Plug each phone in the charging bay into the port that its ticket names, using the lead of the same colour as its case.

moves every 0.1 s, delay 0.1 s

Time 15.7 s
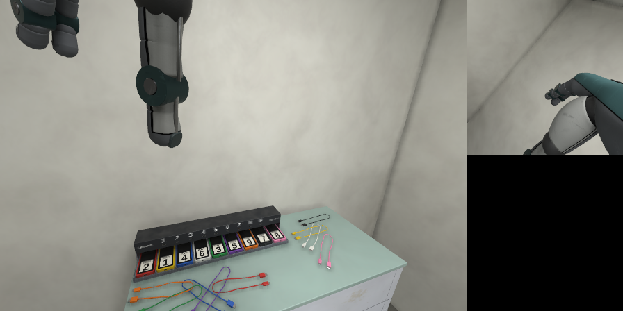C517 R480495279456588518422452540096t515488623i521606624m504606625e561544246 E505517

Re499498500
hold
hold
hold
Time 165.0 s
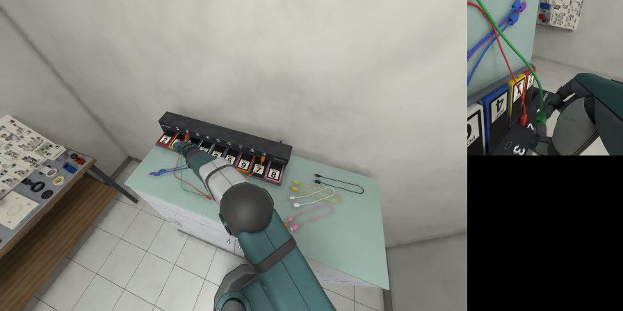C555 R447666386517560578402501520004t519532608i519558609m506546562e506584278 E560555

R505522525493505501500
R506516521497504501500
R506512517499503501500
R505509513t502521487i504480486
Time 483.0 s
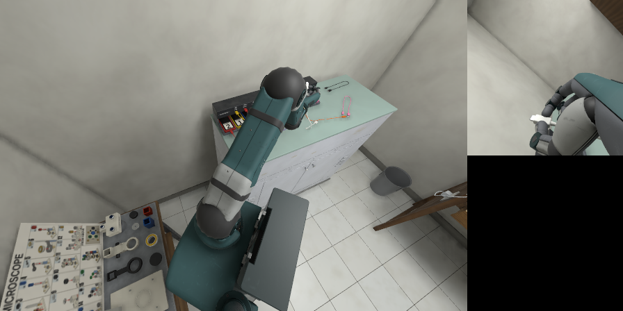C555 R585627438495503600600498505002t519535607i519557608m506545563e528560339 E434555

R475546500481496498500t502514492i502488492
R475545500482495498500t501513493i502489494
R475545500482495498500t501514492i501488492
R476545501481494497500t501512493i501489493
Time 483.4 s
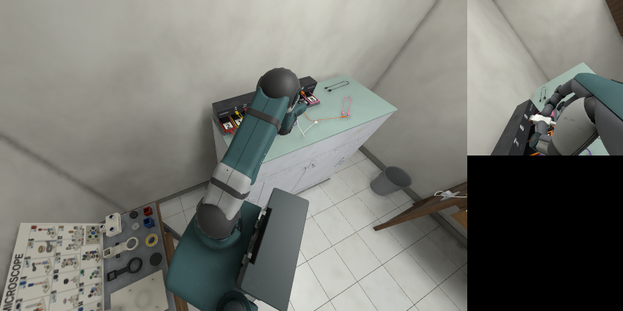C555 R575648437490529595599497512002t519535607i521557608m506545563e526562342 E434555

R476545501481493497500t501511494i499490494
R477546502482492496500t502513492i497488492
R477546503482491496500t503515491i501486491
R477545504482490495500t502517489i502485490
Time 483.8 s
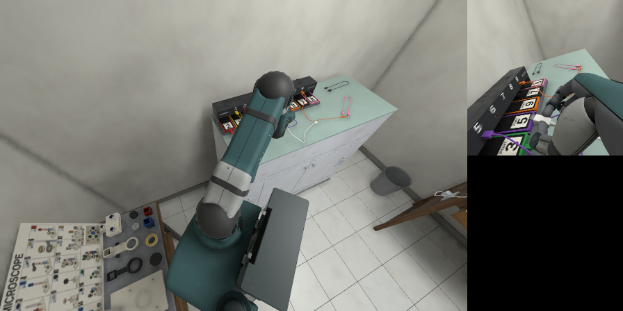C555 R564668438482554582597496524002t519535607i520557608m506545563e525568347 E434555

R479544504482490495500t502519488i502483488
R481539507486491496500t502521487i504482488
R484531511490492497500
R488522514494494498500
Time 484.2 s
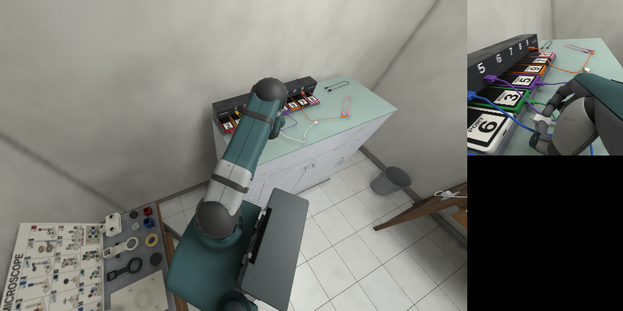C555 R556686440476571566593497537002t519535607i518557608m506545563e524575353 E434555

R491515516
R493510514500498500500t502518489i504484490
R495507510t502514491i503488492m500500499
R497504506500499500500t501510494i502491495
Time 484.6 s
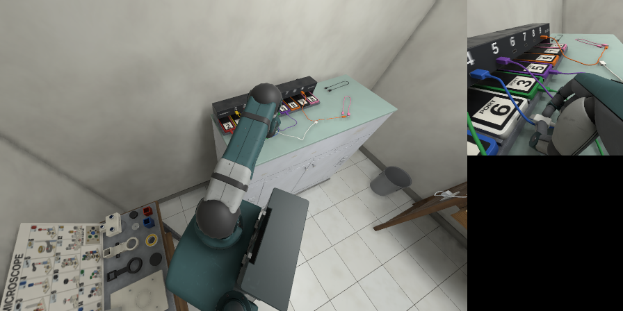C555 R553691446474572564591497541002t519535607i518557608m507545562e523581356 E434555

Rt501509495i502492496
hold
Ri501492495m500500501
hold
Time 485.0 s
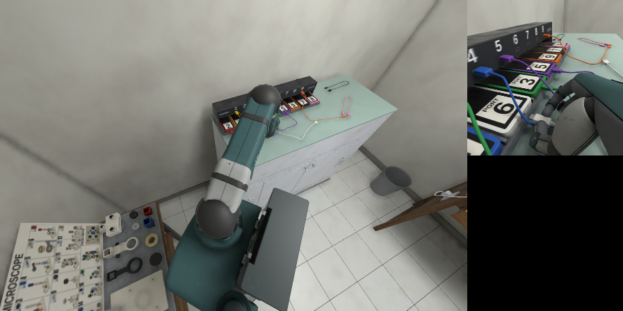C555 R553691447474573564591497541002t519534607i519557608m507545562e522581357 E434555

hold
hold
R499499500
hold
Rt499510495i502491496
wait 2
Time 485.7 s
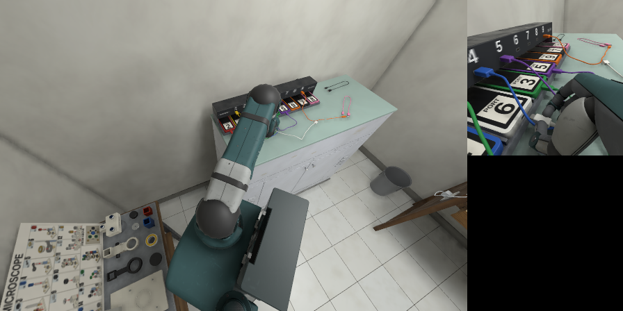C555 R552691447474572564591497541002t519534607i519557608m506545563e522581357 E434555

hold
hold
hold
R501500503494497499500
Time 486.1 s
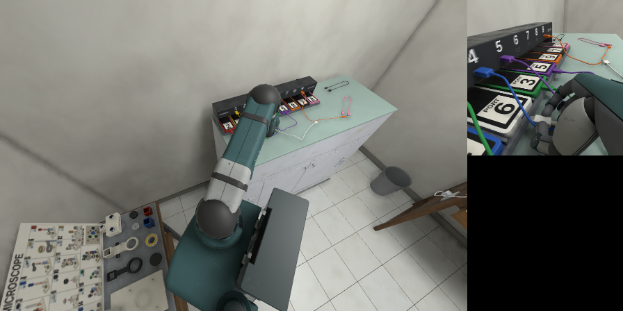C555 R552691447474572564591497541002t518535607i519558608m506545563e522581357 E434555

R501500507490495498500
R500499507492496498500t501512494i501489494
R499499505t501510495i501490495
R498499504499499500500
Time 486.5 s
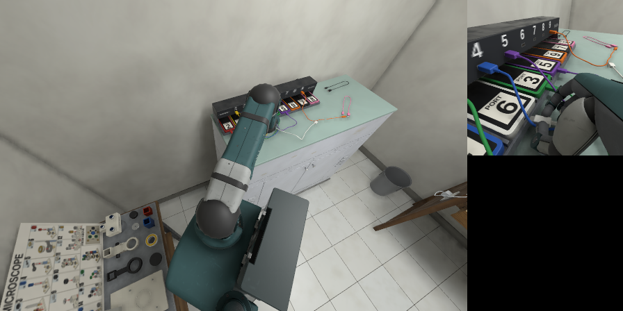C555 R553691449472579555589499546002t518535607i518558608m506545563e522581357 E434555

R498500504t501511494i502490494
R498500504
R498501504
Rt502512494i503489494
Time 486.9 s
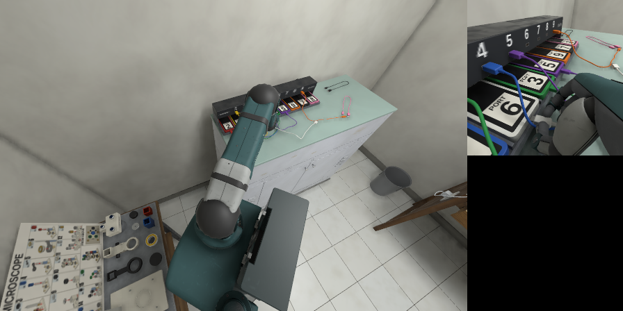C555 R552691450472579554588500547002t517535607i518558608m506545563e521581357 E434555

Rt503514492i503487492
Rt503516492i502485491
Rt503518490i501484489
Rt503520488i504482487
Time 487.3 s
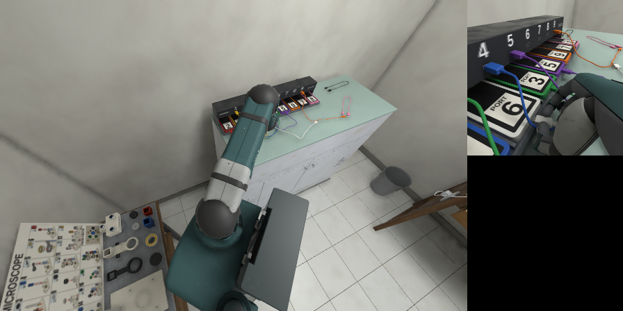C555 R552691451472579554588500547002t516535606i518558608m506545563e521582357 E434555

Rt504521487i505480486
R499500501
R497500501500499500500
R497500501
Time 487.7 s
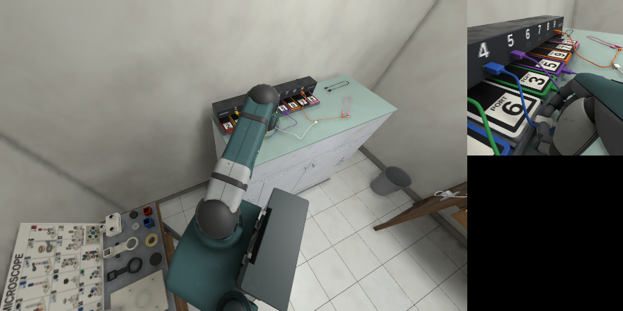C555 R551691450472579554588500547002t517535606i518558608m506545563e521581357 E434555

R496500501
Ri504481487
R497500502
R497500504
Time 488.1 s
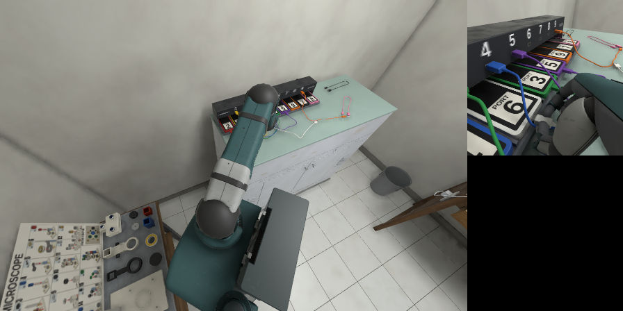C555 R550691450471579554588500547002t518535607i518558608m506545563e521581357 E434555

R496500505
R496500506500499499500
R496501507
R495501507
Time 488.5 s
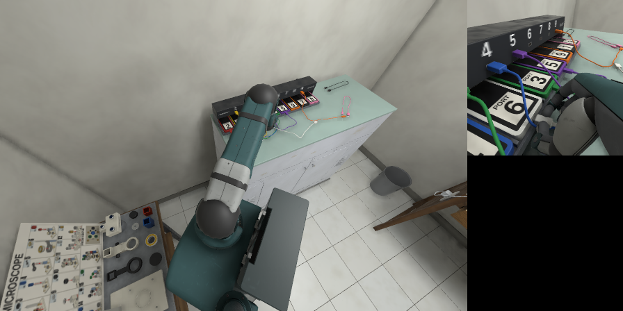C555 R550691451471579554588500548001t517535607i519558609m506545563e520582358 E434555

R496500506500499500500
R497500506
hold
hold
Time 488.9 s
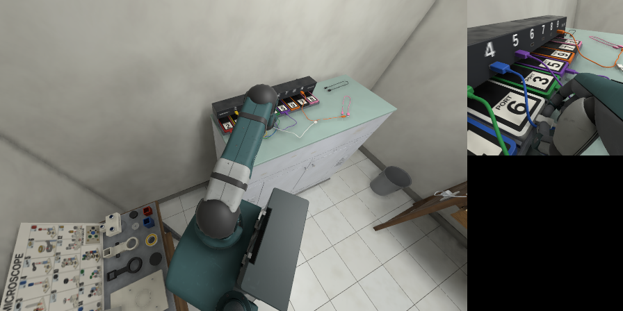C555 R549691452471579554588500548001t516535606i519558608m506545563e520582358 E434555

R498500503
R499500501500500500500t504520488i504481487
Rt503514492i503487491m500499503
Rt502503498i501498497m500498507
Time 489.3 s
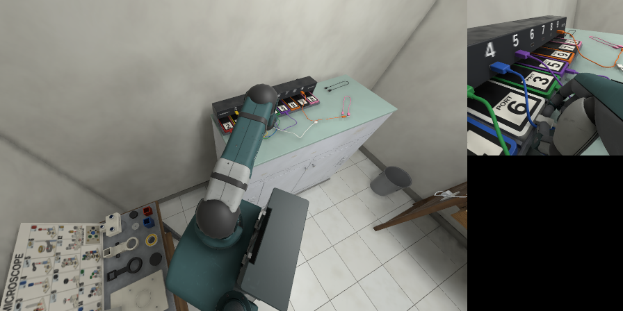C555 R550691451471579554588500548001t516535606i518558608m507545563e520582358 E434555

Rt501494500i499507499m500499506
Rt501492501i499508500m500499505
Rt501491501i499508500m500500502
R501501499t501494501i500503500m500500505
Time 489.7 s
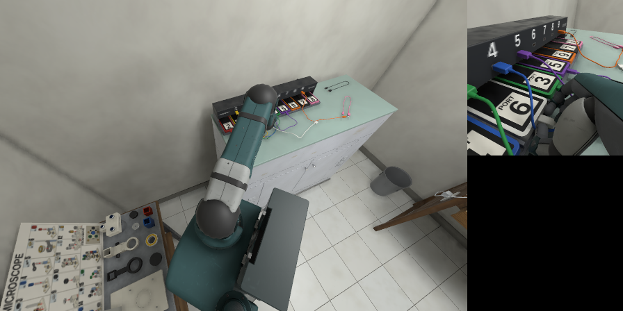C555 R550691452471579554588500548011t517529606i517566608m507543570e521582357 E434555

Rt501496500
R501499499t499490499i499506500
R502495496500501500500t497486505i497517508
R503490491t497485511i498516511
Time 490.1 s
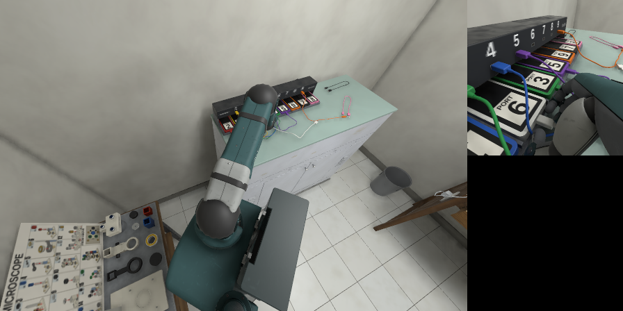C555 R550691451471579554588500547026t517518608i516574610m507543574e521581357 E434555

R505483487500501500500t498490510
R504480484500501500500t499495506i500505504
R497478481
R485480476499499499500t500499501
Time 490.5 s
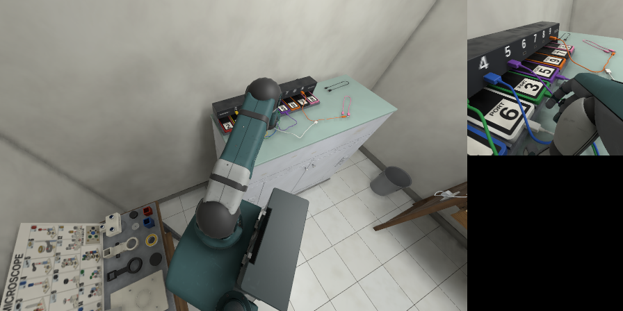C555 R551683444472579555589499546042t515508618i515586619m506543574e520572353 E434555

R469485472498495499500
R455491470498493499500
R448494470498491499500
R446495469497490498500
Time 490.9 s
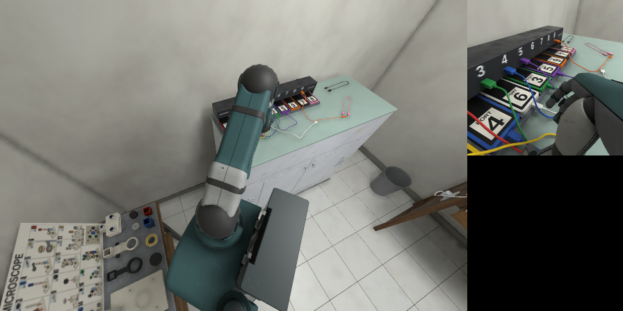C555 R535678432470581550585499553043t515508618i515587619m506543574e513561347 E434555

R445494469497490498500
R445494469497489499500
R444494469497489499500
R444495469498488499500
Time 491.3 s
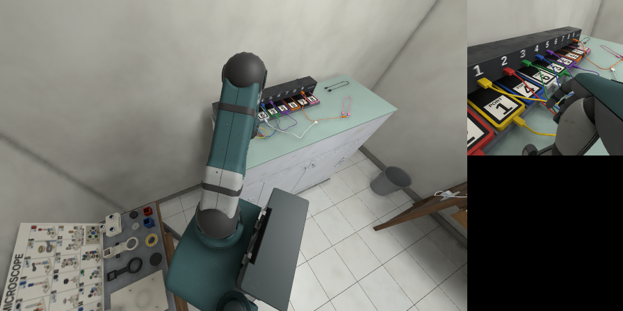C555 R513675418465584542576499566043t515508618i515587619m506543574e504552342 E434555

R444495470498487498500
R444494470498486498500
R444494470498486498500
R443494471498485499500
